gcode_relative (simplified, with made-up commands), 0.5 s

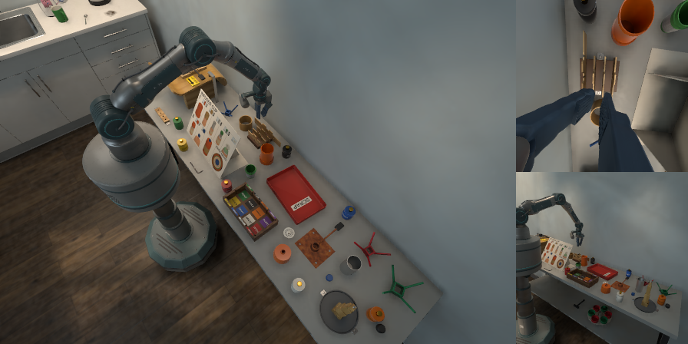R 631 -271 1019, 0 0 -100, -84 54 0, 14. Base. Camera -246 -814 2090, 45 28 -85, 55 -84 2

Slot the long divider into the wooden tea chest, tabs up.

G91 G1 X25.3 Y-66.0 Z-71.2 A-0.1 B-0.2 C10.7 S13.9
